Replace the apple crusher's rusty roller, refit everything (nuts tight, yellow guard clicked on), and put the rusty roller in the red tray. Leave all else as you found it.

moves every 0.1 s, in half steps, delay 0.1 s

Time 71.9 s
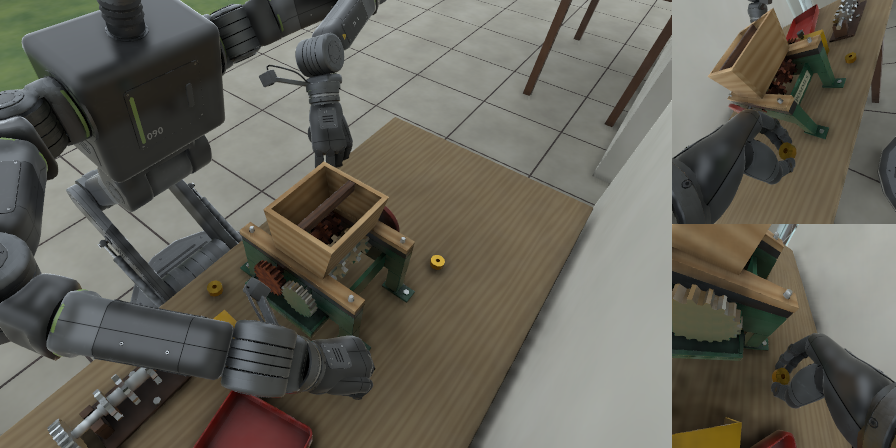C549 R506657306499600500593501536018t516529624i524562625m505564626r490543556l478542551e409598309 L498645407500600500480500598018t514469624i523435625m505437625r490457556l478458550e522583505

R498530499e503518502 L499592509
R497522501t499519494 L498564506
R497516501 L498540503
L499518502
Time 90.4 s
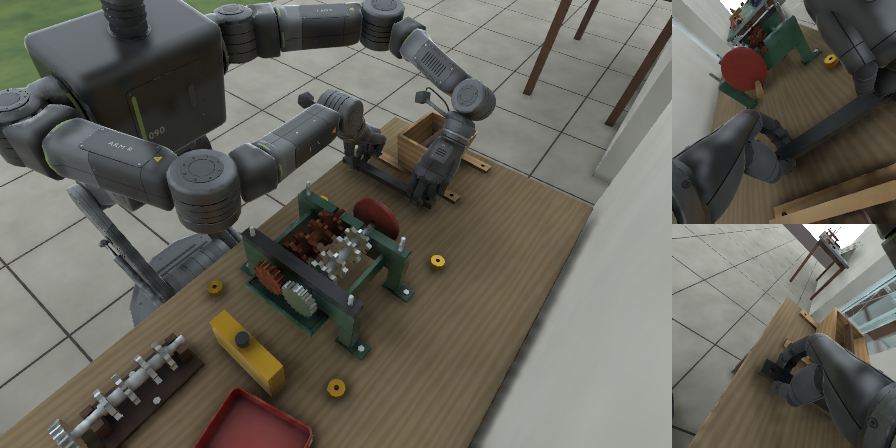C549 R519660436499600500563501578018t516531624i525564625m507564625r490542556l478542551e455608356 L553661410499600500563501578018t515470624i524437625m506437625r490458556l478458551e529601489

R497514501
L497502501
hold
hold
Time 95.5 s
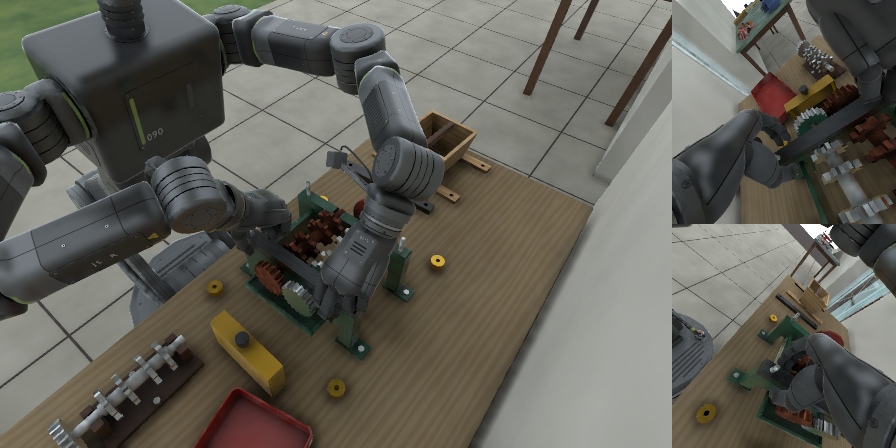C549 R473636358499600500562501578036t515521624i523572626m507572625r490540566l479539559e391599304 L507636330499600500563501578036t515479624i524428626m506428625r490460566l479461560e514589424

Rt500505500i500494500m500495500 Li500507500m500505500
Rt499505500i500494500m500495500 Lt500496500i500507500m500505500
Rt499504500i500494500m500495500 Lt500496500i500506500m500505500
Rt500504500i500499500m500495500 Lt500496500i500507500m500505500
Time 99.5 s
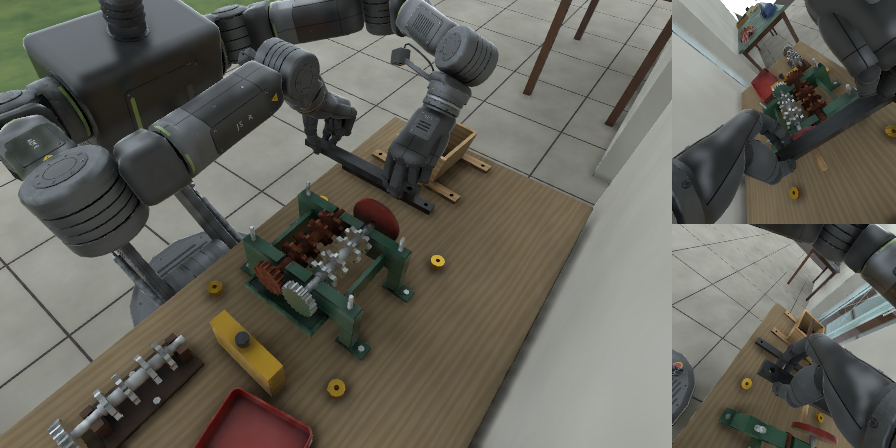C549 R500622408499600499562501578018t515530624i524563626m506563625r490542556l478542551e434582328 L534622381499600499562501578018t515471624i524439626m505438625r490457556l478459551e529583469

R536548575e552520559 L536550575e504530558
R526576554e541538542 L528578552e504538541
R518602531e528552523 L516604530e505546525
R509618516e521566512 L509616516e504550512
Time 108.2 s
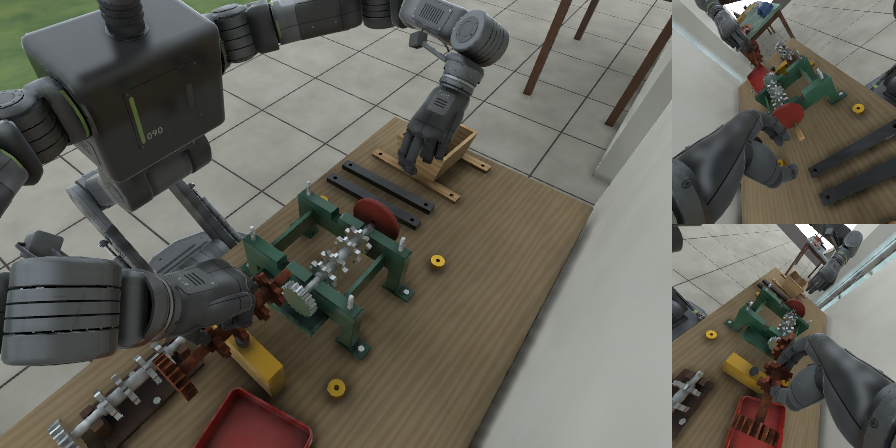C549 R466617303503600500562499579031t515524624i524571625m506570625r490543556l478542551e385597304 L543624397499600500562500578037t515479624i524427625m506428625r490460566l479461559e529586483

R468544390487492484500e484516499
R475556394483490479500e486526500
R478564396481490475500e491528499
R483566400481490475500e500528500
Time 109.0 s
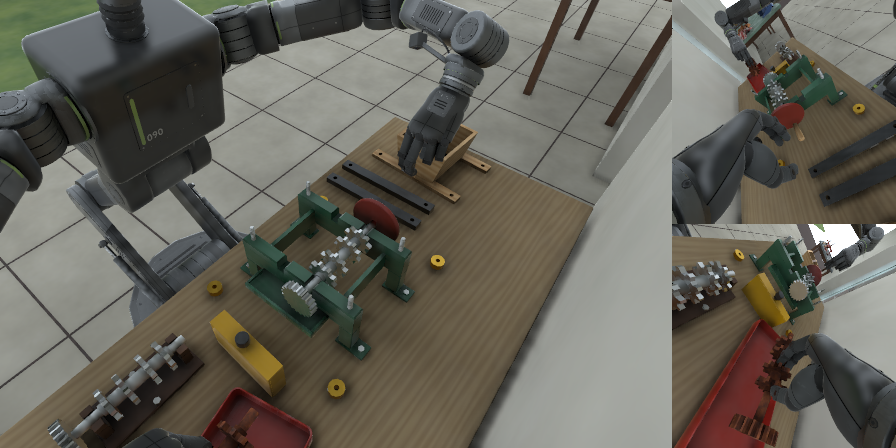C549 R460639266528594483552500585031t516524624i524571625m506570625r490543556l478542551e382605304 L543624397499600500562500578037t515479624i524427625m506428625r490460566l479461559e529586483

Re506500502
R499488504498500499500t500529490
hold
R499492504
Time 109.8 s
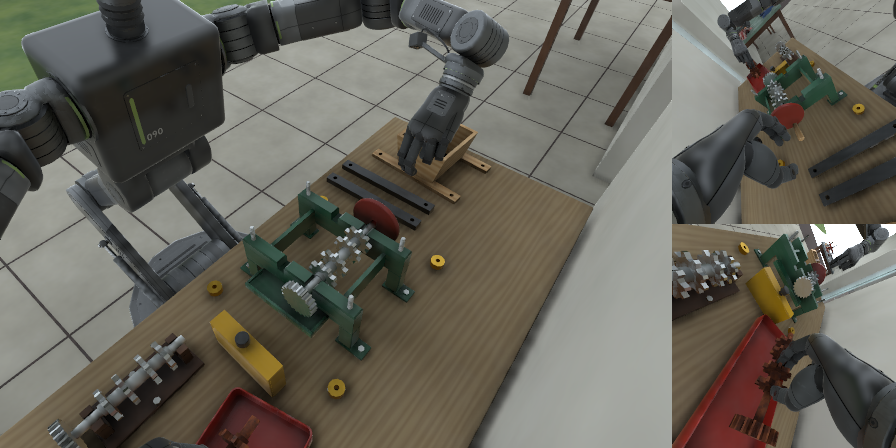C549 R460643266529594483551499586031t515524624i524570625m506570625r490543556l478542551e382607304 L542624397499600500562500578037t515479624i524427625m506428625r490460566l479461559e529586483

R510542507499498497500e509516501
R504530508e507512500
R501518506e507512500
R498510506e506508499
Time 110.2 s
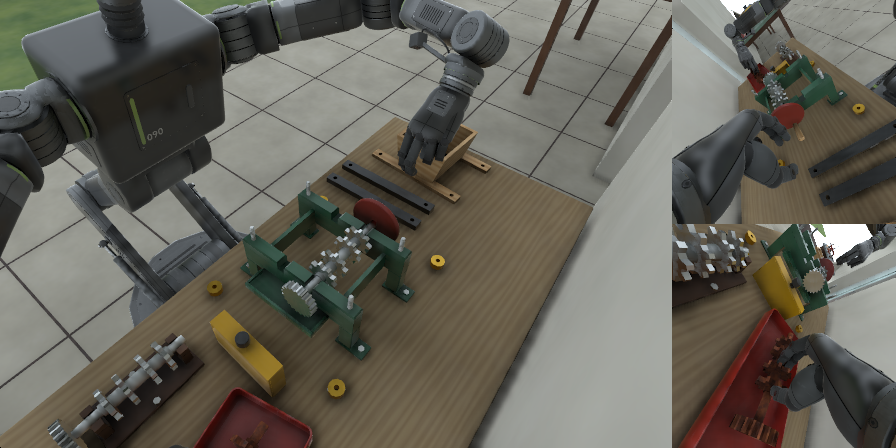C549 R462652266530594484550499586031t515524624i524570625m506570625r490543556l478542551e383611304 L543624397499600500562500578037t515479624i524427625m506428625r490460566l479461559e529586483

R499506504e506504499
Re506500499
hold
hold
R499498502t500522493i499489497m500488495
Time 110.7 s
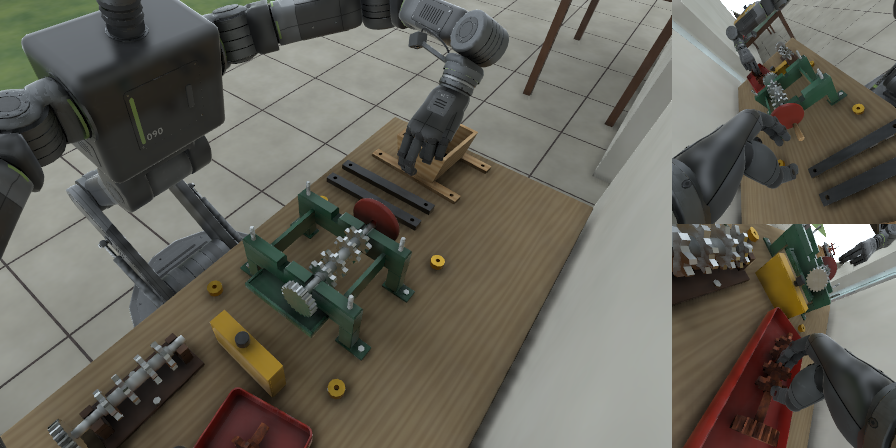C549 R463654267530594483550499586031t515524624i524570625m506570625r490543556l478542551e383612304 L542624397499600500562500578037t515479624i524427625m506428625r490460566l479461559e529586483

Rt500508499i500496500m500496499
R498496503t500499500i500501500m500501500
Rt500499500i500501500
Rt500499500i500502500m500502500
R499494502t500498500i500502500m500502500
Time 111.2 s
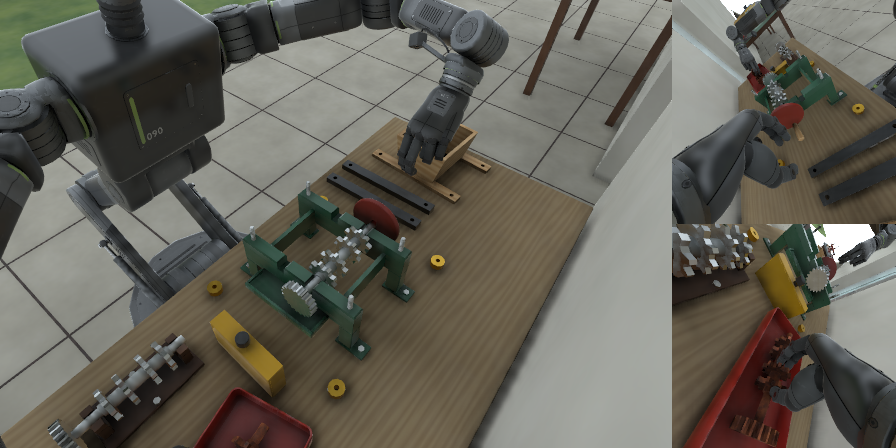C549 R463654267531594483550499586035t515522624i524572625m506572626r490543556l478542551e383612304 L542624397499600500562500578037t515479624i524427625m506428625r490460566l479461559e529586483

R499470502t500494500i500505500m500505500r500499501l500499501
R497444505r500500503l500500503
R483424518502502504500t500497500i499502500m500502500r500499504l500499504
R465424534506504509500r500497505l501497504
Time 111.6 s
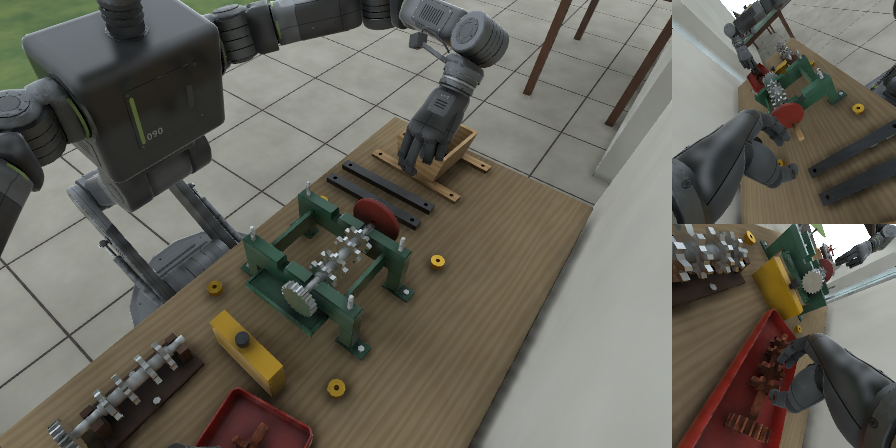C549 R463649267531594483550499586044t515517624i524576625m506576626r490543557l478541552e383610304 L543624397499600500562500578037t515479624i524427625m506428625r490460566l479461559e529586483

R435446558509508516500r500498506l501498505e429480498
R413474579513510521500r500500504e400486505
R398494591516512523500r500501503e387490514
R396498594518512524500r500500502l500500502
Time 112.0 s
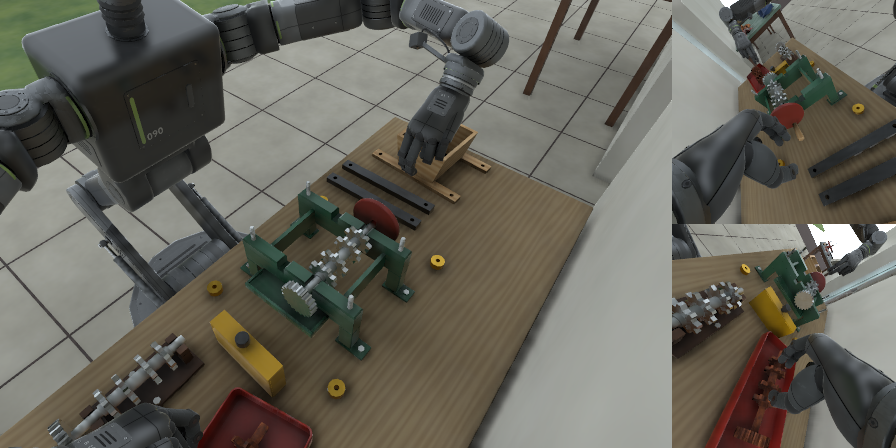C549 R449639279519597488555499583044t515517624i523576625m506576626r490541564l478539558e364606305 L542624397499600500562500578037t515479624i524427625m506428625r490460566l479461559e529587483

R395498596518512524500
R403502591518510524500
R426516571514508519500r500499501
R454530544509506511500
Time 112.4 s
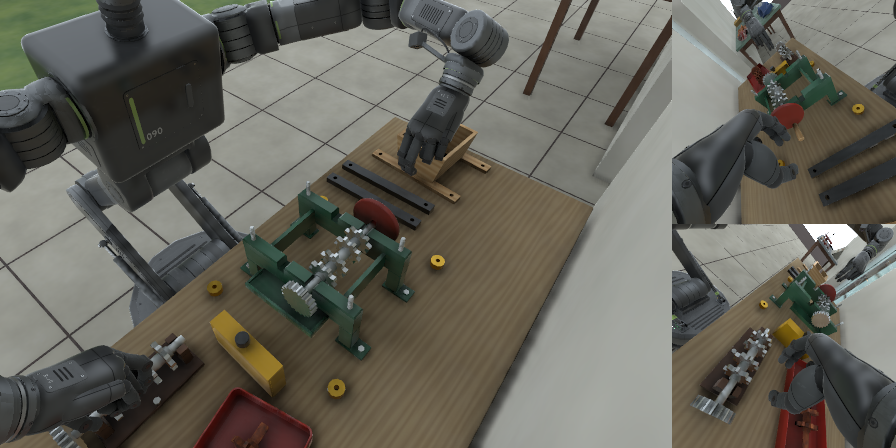C549 R431639294506600496561500579044t515517624i523576625m506576626r490541566l478539560e350605309 L542624397499600500562500578037t515479624i524427625m506428625r490460566l479461559e529586483

R479526520
hold
R499500502502500501500
R499498502
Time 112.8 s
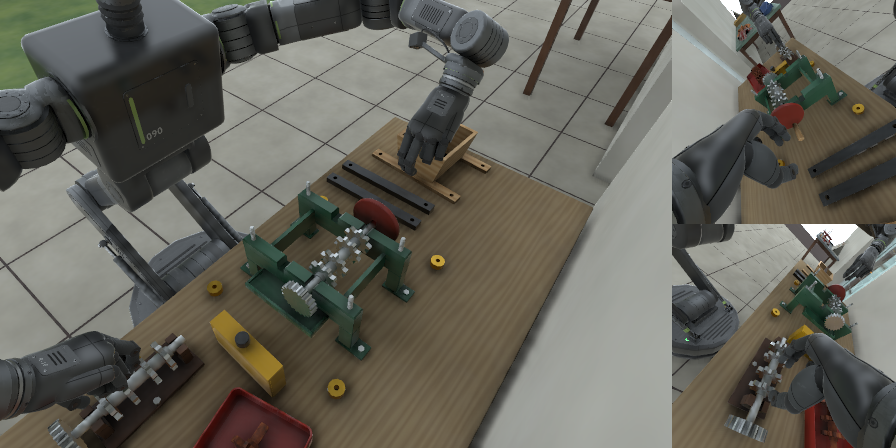C549 R425644300501600500563500578044t515517624i523576625m506576626r490540566l478539560e344605311 L542624397499600500562500578037t515479624i524427625m506428625r490460566l479461559e529586483

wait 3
R501498503
hold
hold
R501496503
hold
hold
R497514501
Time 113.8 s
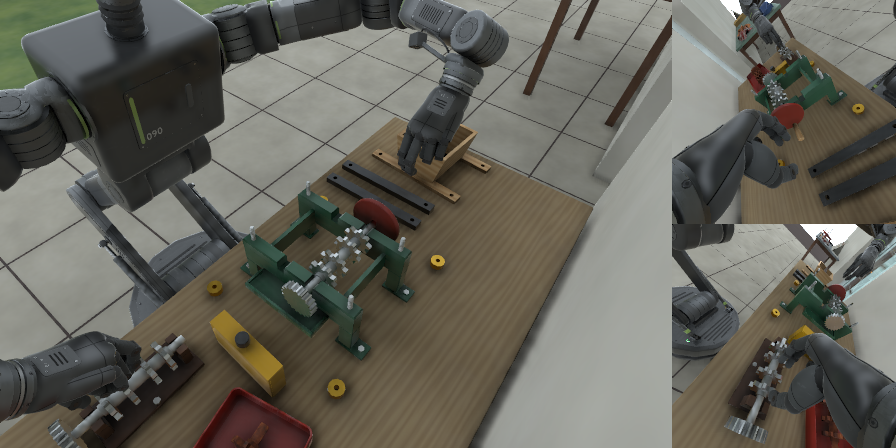C549 R425644300500600500563500578044t515517624i523576625m506576626r490540566l478539560e344605311 L542624397499600500562500578037t515479624i524427625m506428625r490460566l479461559e529586483

R496530502500498500500
R496540502
R497534501
R499520502
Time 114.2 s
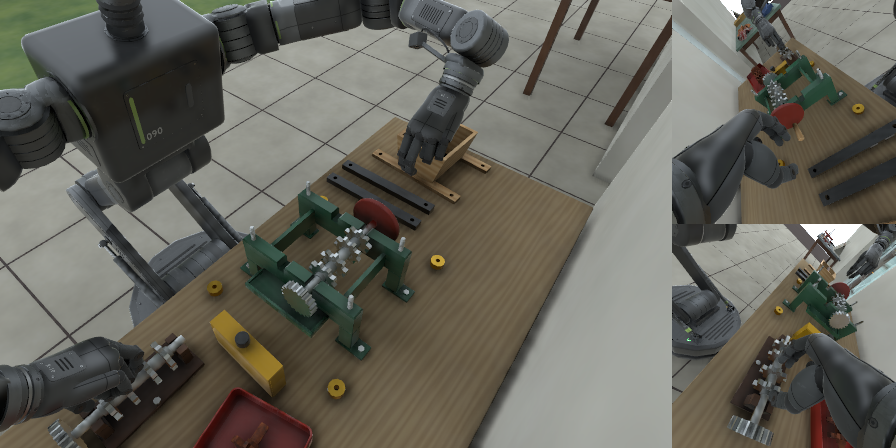C549 R425649300500600500562500578044t515517624i523576625m506576626r490540566l478539560e344606311 L542624397499600500562500578037t515479624i524427625m506428625r490460566l479461559e529586483

R499506502
hold
Rm500501500
hold
Rt500505500i500495500m500495500
hold
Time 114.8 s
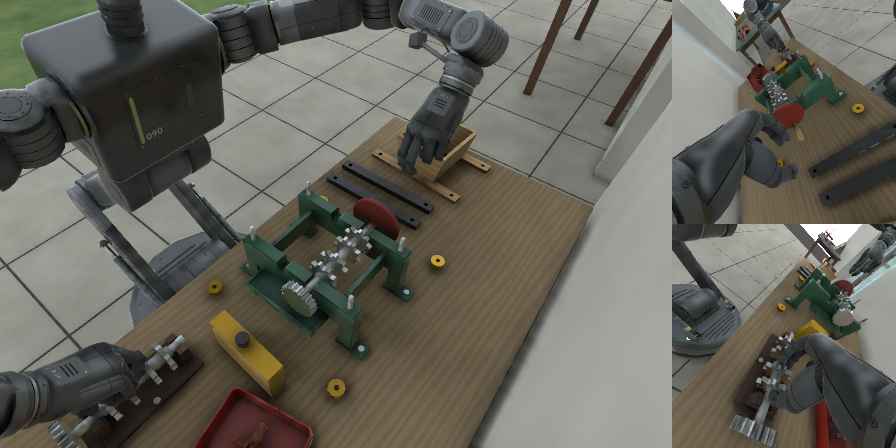C549 R425651300500600501562499578044t515517624i523576625m506575625r490540566l478539560e343606312 L542624397499600500562500578037t515479624i524427625m506428625r490460566l479461559e529586483

Rt500505500i500495500m500495500
Rt500505500i500495500m500494500
Rt499500500i500495500m500499500
Rt500501499i500499499m500498499
Rt501513497i500495498m500494497r500500498l501500498
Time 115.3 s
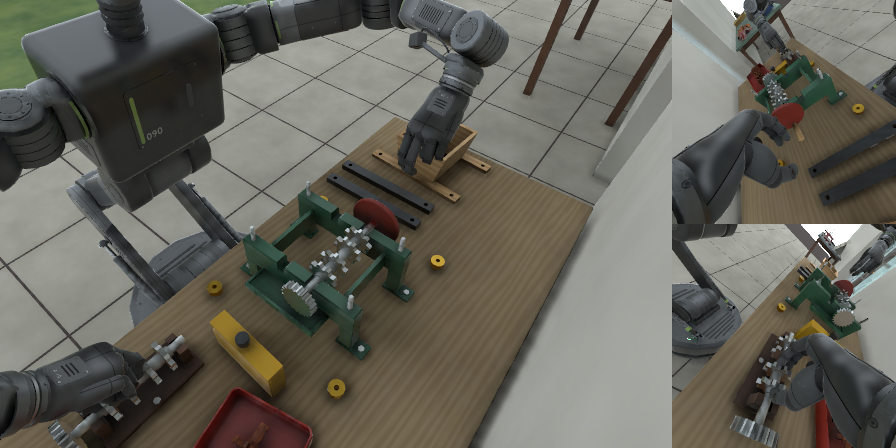C549 R425651300500600500562500578035t515520625i524570626m506570626r490540566l478539560e343606312 L542624397499600500562500578037t515479624i524427625m506428625r490460566l479461559e529586483

Rt502526493i499489497m500488495r500500497
Rt503532490i498485496m499485494l501500497
Rr500500497l501500497
Ri498485496m499484494r500500497
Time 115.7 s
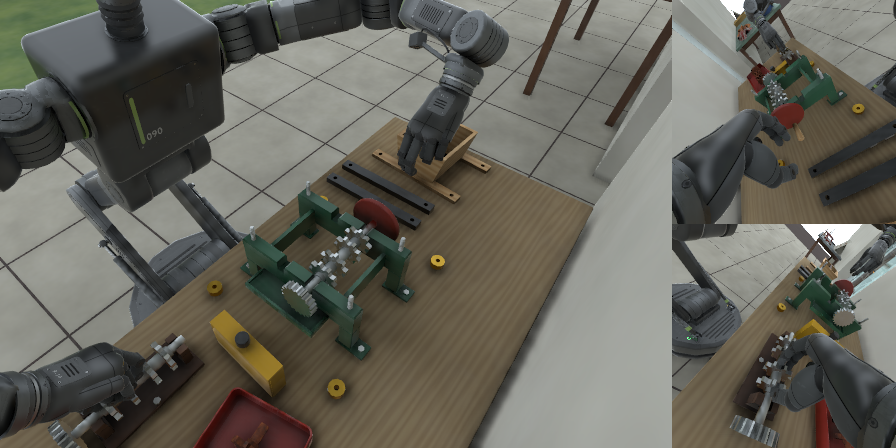C549 R425652300500600500562500578031t515523624i523570625m506570625r490540563l479539557e343606312 L542624397499600500562500578037t515479624i524427625m506428625r490460566l479461559e529586483

Rr500500497l501500498
R499490502r500500497l500500498
R499480502
R499464502r500501497l500500498
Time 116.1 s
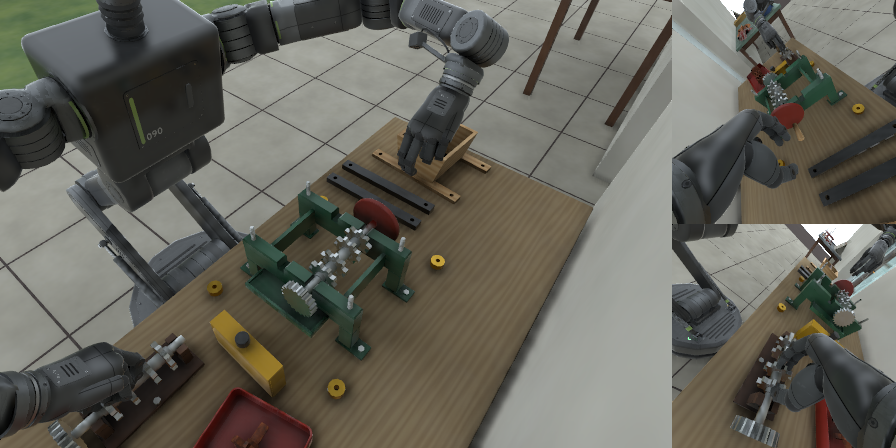C549 R424651300500600500562500578031t515523624i523570625m506569625r490540560l479539554e343606312 L542624397499600500562500578037t515479624i524427625m506428625r490460566l479461559e529586483

R501448503
R501426506498500499500
R502394504r500501498l500501499
R506376506e525478488
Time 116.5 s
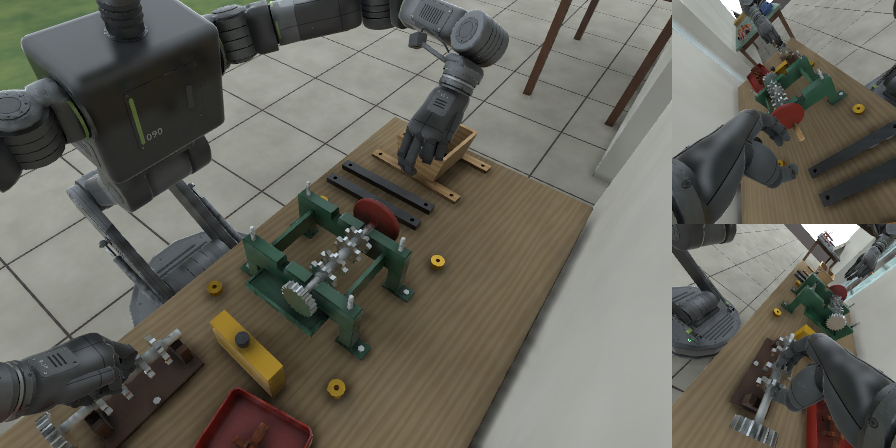C549 R424642300500600500562500578031t516523624i523570625m506569625r490541558l479539553e344605311 L542624397499600500562500578037t515479624i524427625m506428625r490460566l479461559e529586483

R511374512e531478487
R524392526r499501499l500501499e540480483
R539410538e546484482
R558436553e557486480
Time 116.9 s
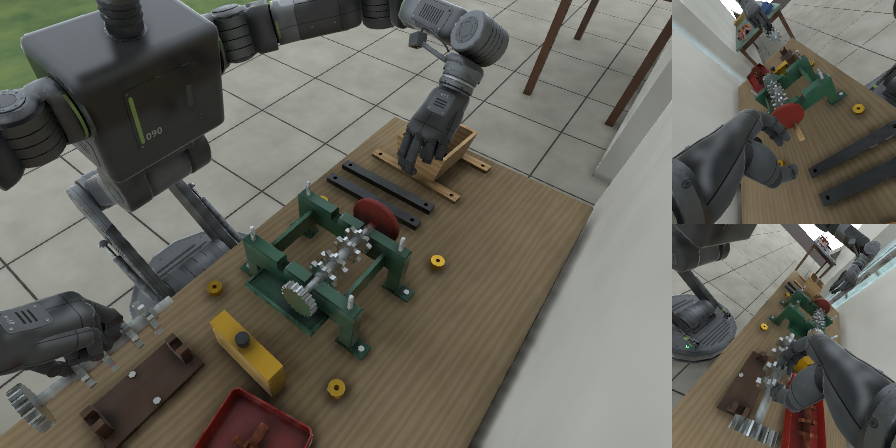C549 R429619304500600500562500578031t516523624i523569625m506569625r490542556l478541551e351600308 L542624397499600500562500578037t515479624i524427625m506428625r490460566l479461559e529586483

R577458568e564490480
R589476579e570492482
R596486586e576492484
R600490588e584492486
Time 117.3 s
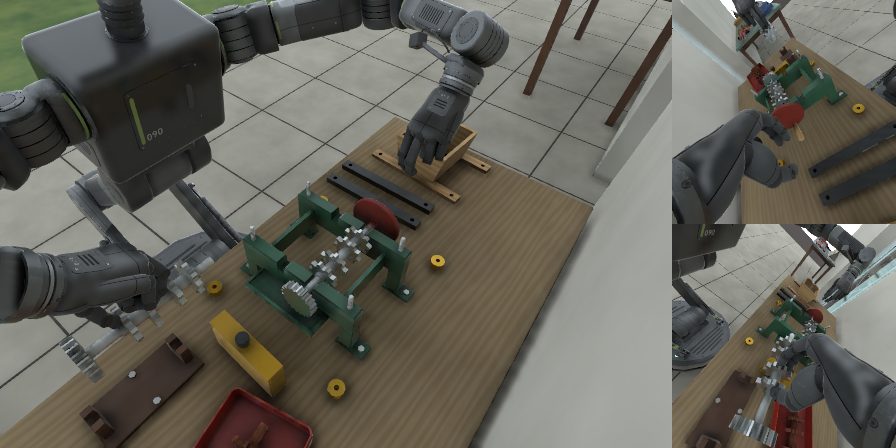C549 R445614318500600500562500578031t516523624i523569625m506569625r490542556l478541551e364599305 L543624397499600500562500578037t515479624i524427625m506428625r490460566l479461559e529586483

R598492590e592492489
R600490591e595492494
R600490591e601488500
R600490588e604488507
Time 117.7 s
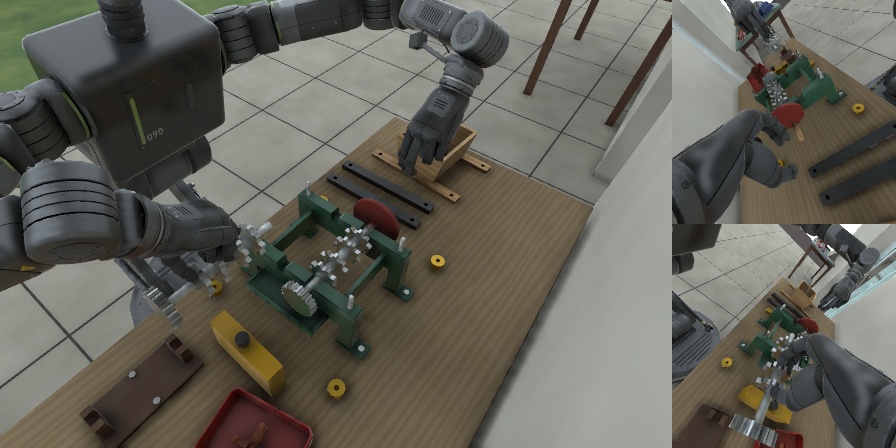C549 R465614335499600500562501578031t516523624i523570625m506569625r490542556l478541551e383597304 L543624397499600500562500578037t515479624i524427625m506428625r490460566l479461559e529586483

R598492587e604484514
R596494583t501531490r500501500l500501500e602486520
R589500579e596488526
R569514563e572500522
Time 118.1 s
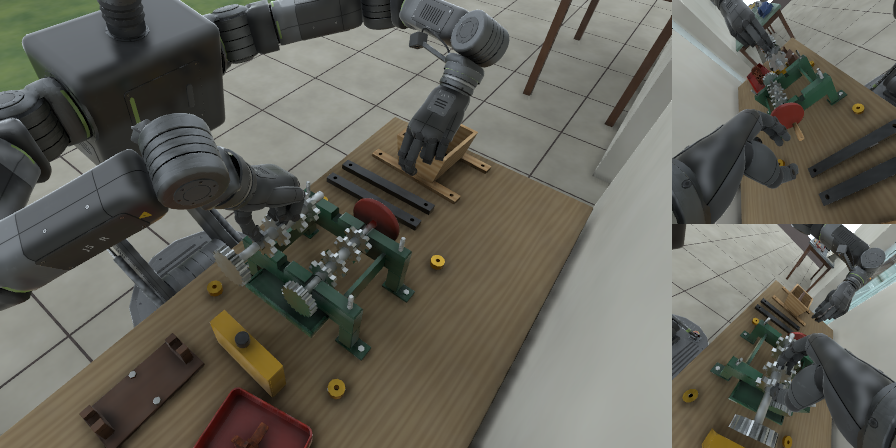C549 R481615349499600500562501578031t515523624i523570625m506569625r490542556l478542551e398594306 L543624397499600500562500578037t515479624i524427625m506428625r490460566l479461559e529586483

R544530542e546514514
R521546519e517524504
R507556504e501530498
R499546502e495526497
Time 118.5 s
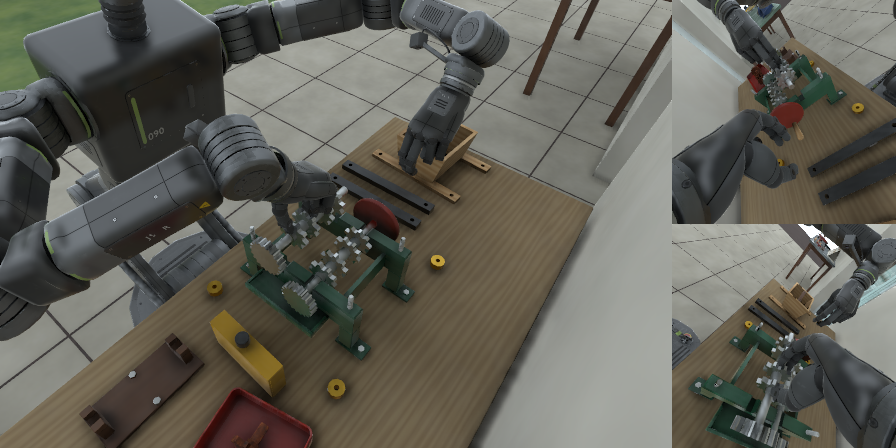C549 R490623357499600500562501578031t515523624i523570625m506569626r490543556l478542551e409596309 L543624397499600500562500578037t515479624i524427625m506428625r490460566l479461559e529586483

R496522499e497516498
R497498501e498504499
Re500498500
hold
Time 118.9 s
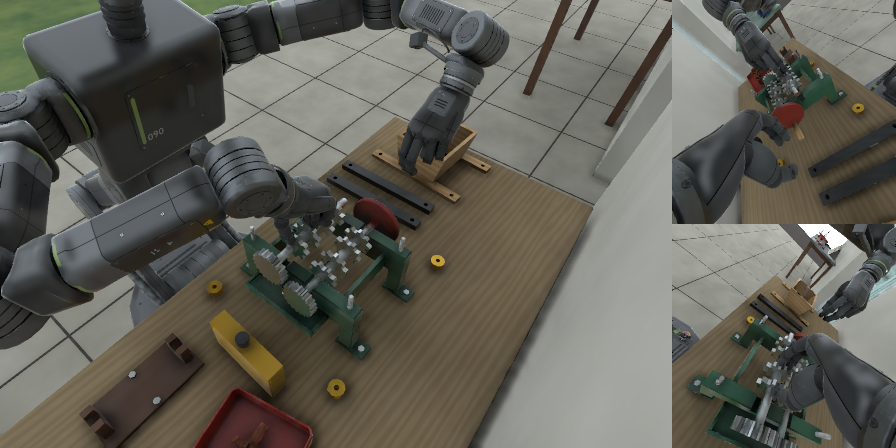C549 R490628357500600500562500578031t515523624i523570625m506569626r490543556l478542551e408600309 L543624397499600500562500578037t515479624i524427625m506428625r490460566l479461559e529586483

hold
hold
R496492499
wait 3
R496502499504500498500
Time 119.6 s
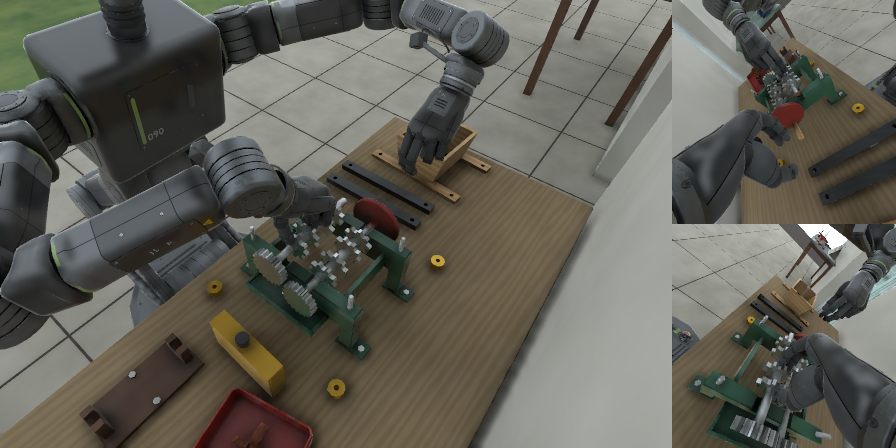C549 R490628357500600500562500578031t515523624i523570625m506569626r490543556l478542551e408600309 L543624397499600500562500578037t515479624i524427625m506428625r490460566l479461559e529586483

R494512498
R494516498504500498500
R496512499
R497510501t503530490
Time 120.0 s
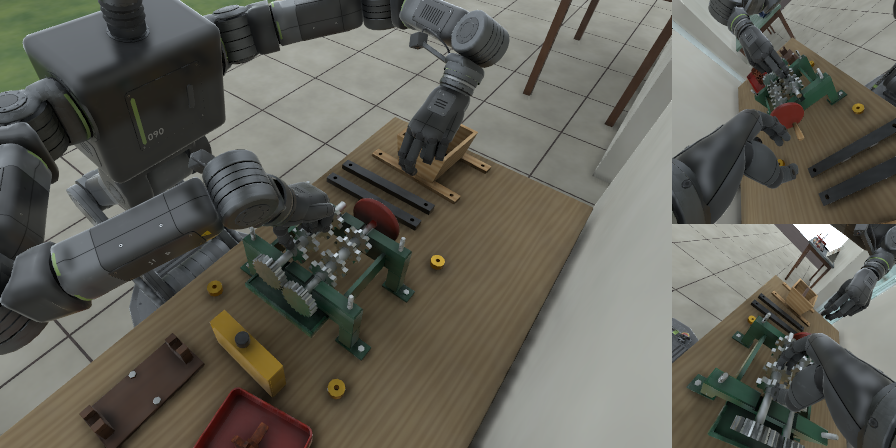C549 R490632357501600502562498578031t515523624i523570625m506569626r490543556l478542551e406603308 L543624397499600500562500578037t515479624i524427625m506428625r490460566l479461559e529587483

R497508501
R497508501
R497508501
R497504501
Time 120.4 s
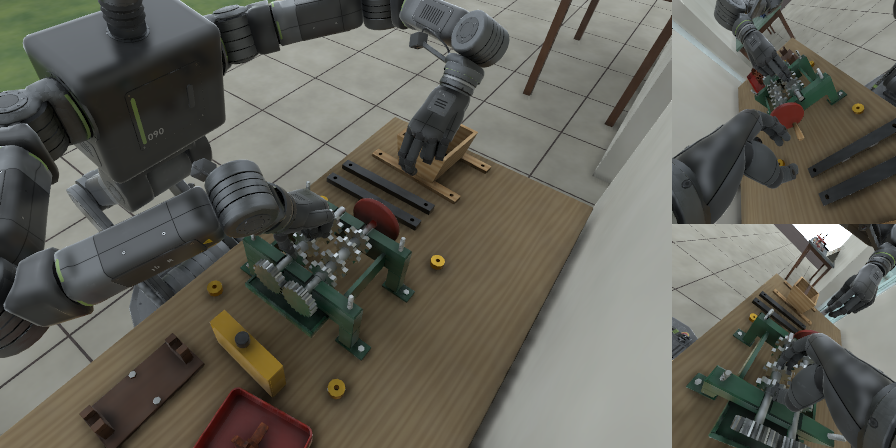C549 R490635357501600502562498578031t515523624i523570625m506569626r490543556l478542551e406604308 L543624397499600500562500578037t515479624i524427625m506428625r490460566l479461559e529586483

hold
hold
R497498501t501516496i499492498m500492497
Rt500499500i500499500m500499500 L497496501
R497496501i500501500m500501500
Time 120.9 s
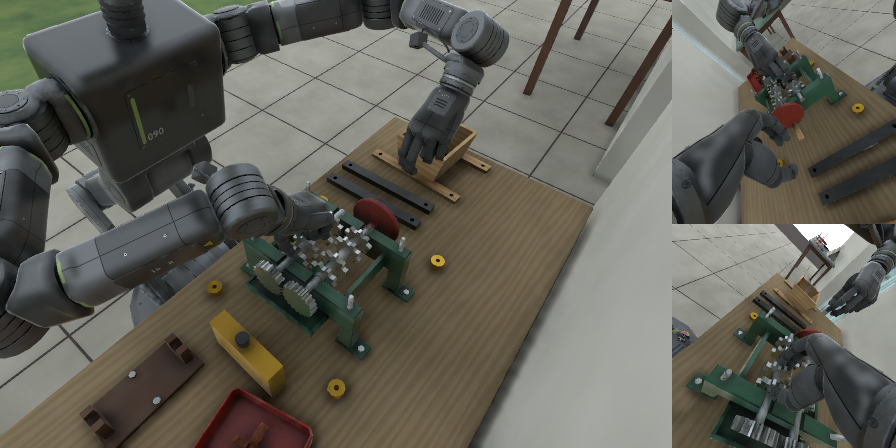C549 R490636357501600502562498578031t515523624i523570625m506570626r490543556l478542551e406605308 L543624397499600500562500578037t515479624i524427625m506428625r490460566l479461559e529586483

Rt500499500i500502500m500502500
Rt500499500i500502500m500502500 L498496499
R497494501t500498500i500503500m500503500
R497474501t500496500i500504500m500503500r500499502l501498502 L499496504
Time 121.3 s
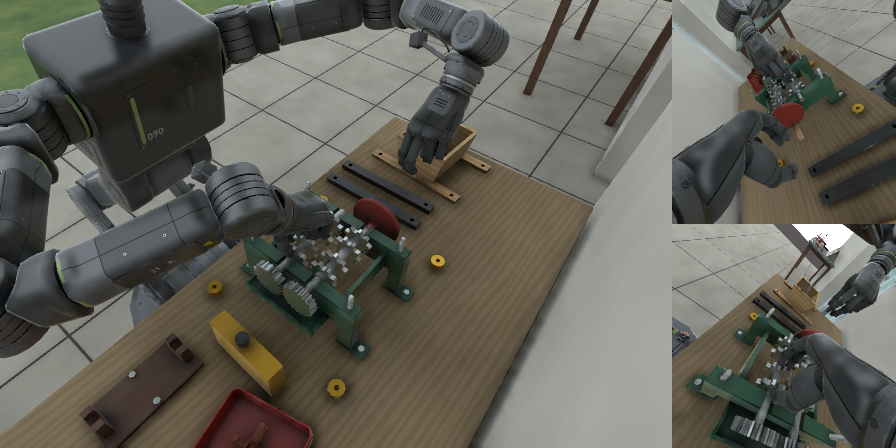C549 R490636357501600502562498578037t515520625i523572625m506572626r490543556l478542551e406605308 L543624397499600500562500578037t515479624i524427625m506428625r490460566l479461559e529586483

R498450503t500498500i500502500r500498506l500499503e508470503 L500498507500498500500
R504436522r500500505l501498505 L499506509
R511438548r500499503l500499503 L498516506
R523460585t500501500r500500502l500500502 L499526504
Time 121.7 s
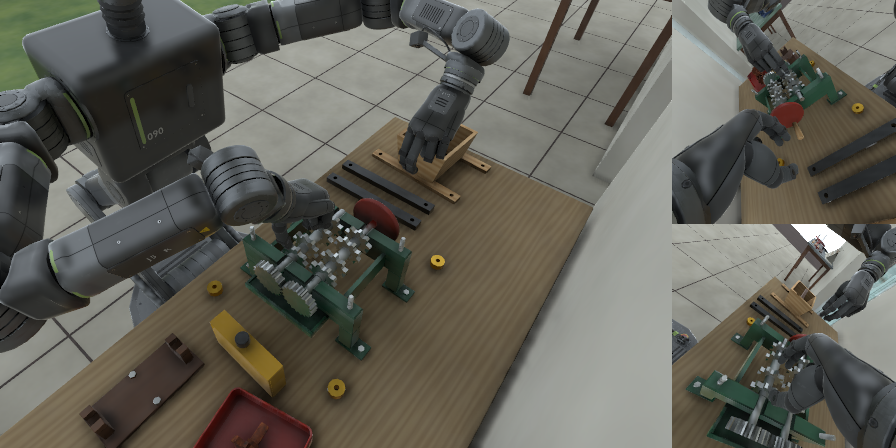C549 R490628358501600502562498578042t515518625i523575625m506575626r490541561l478540554e407600309 L543624398499600500562501579037t515479624i524427625m506428625r490460566l479461559e529587484

R529480611r500500502l500500502 L499532502e501506503
R533496626497498501500r500500502 L499538502
R534498629i501500500r500500502e581472552 L497540501
R534498629r500500502l501500501e582472560 L497542501
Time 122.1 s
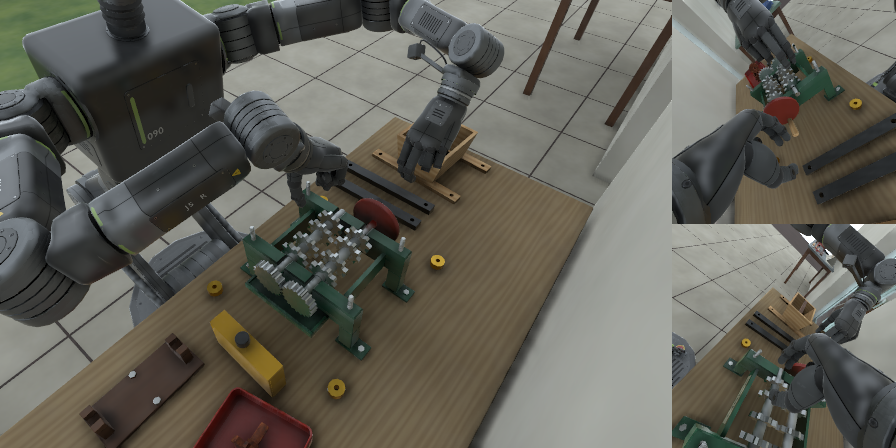C549 R495623377501600501562499578041t515519625i523575625m506575626r490541563l478540557e420596315 L543631398499600500562501579037t515479624i524427625m506428625r490460566l479461559e529588485

R534496629r500500502l501500501e579476565 L496544499
R534498629e579480572 L497546501
R533498626r500499501l500499501e576482580 L498546499
R532506618500500500500e570488583 L498544499
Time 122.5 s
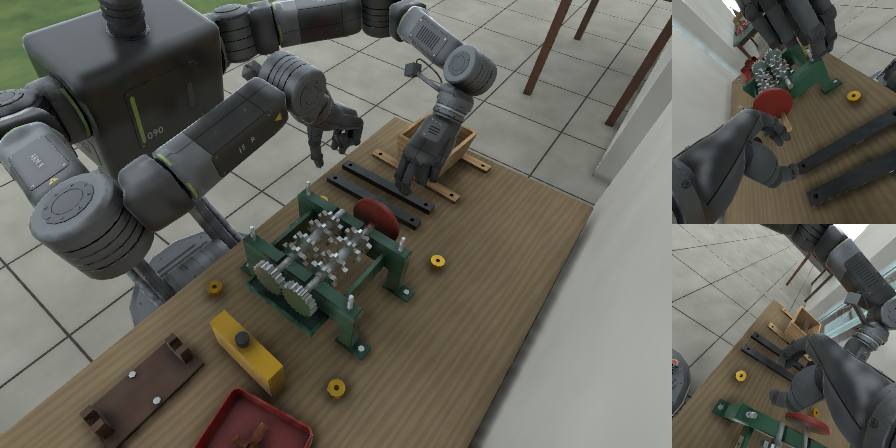C549 R503623403500600501562499579041t515519625i524575625m506575626r490541565l479540559e436590328 L543640399499600500562501579037t515479624i524427625m506428625r490460566l479461559e529592485

R526520604e554482574 L496542499
R518554574e536492553 L496540499
R508584542e521518526 L496536499
R502612516e514558507 L497530498
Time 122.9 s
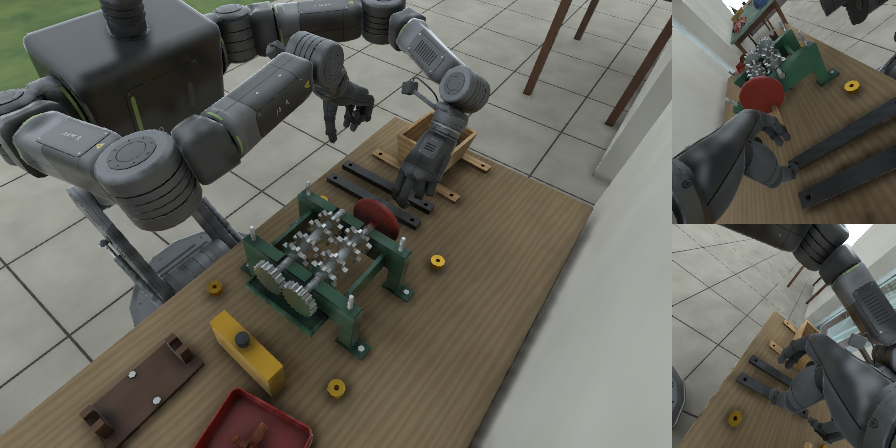C549 R508628423500600500562500579041t515519625i524575625m506575626r490540566l478539559e447587342 L543649399499600500562501579037t515479624i524427625m506428625r490460566l479461559e530595485

R498620503 L497526498
R497608501 L498522499
R497582501 L499516502
R497546501 L499508502
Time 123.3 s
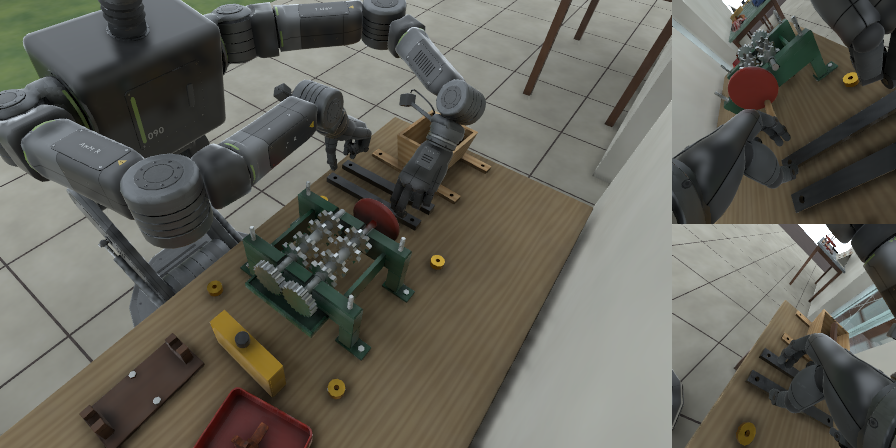C549 R509650425500600500562500579041t515519625i524575625m506575626r490540566l478539559e449599342 L543655398499600500562501579037t515479624i524427625m506428625r490460566l479461559e530598485

hold
R497500498
hold
hold
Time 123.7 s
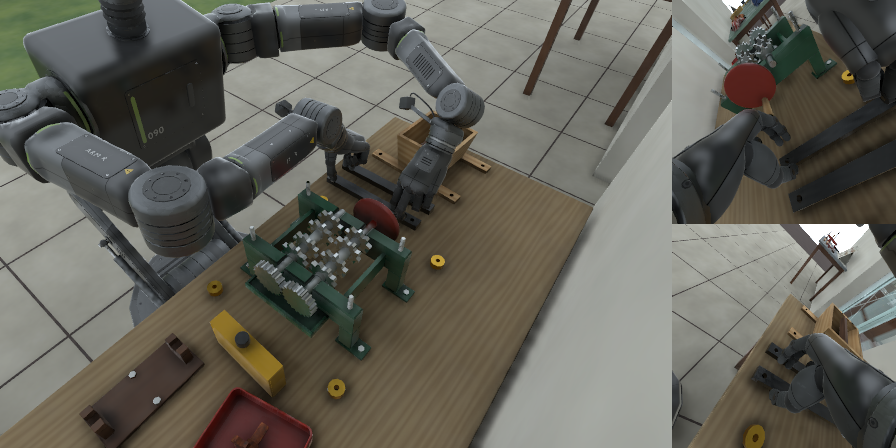C549 R509656425500600500562500579041t515519625i524575625m506575626r490540566l478539559e449602342 L543656399499600500562501579037t515479624i524427625m506428625r490460566l479461559e530598485

hold
R500510500e501522503 L496510499501500498500
R500522500e501540506 L496522499
R499530502e501542506 L496528499
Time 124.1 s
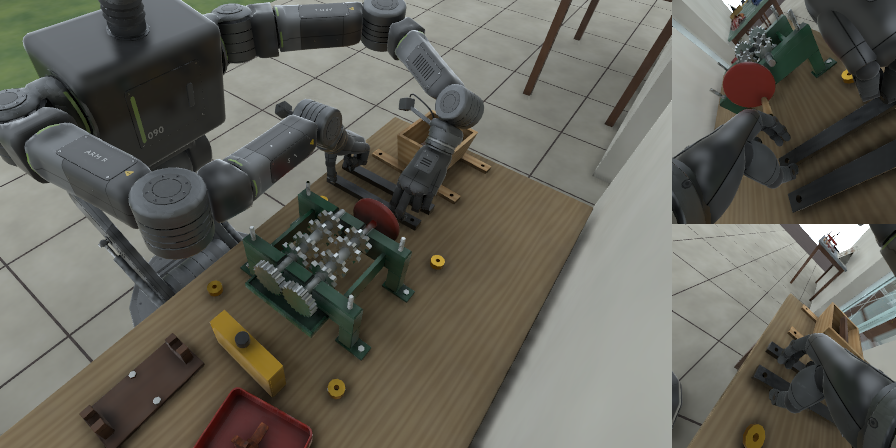C549 R509658425500600501562500579041t515519625i524575625m506575626r490540566l478539559e448603342 L543658398500600500562500579037t515479624i524427625m506428625r490460566l479461559e530599485

R497524501 L498524499
R497522501 L498522499
R497520501 L498520499499500497500
R498512499 L497512501
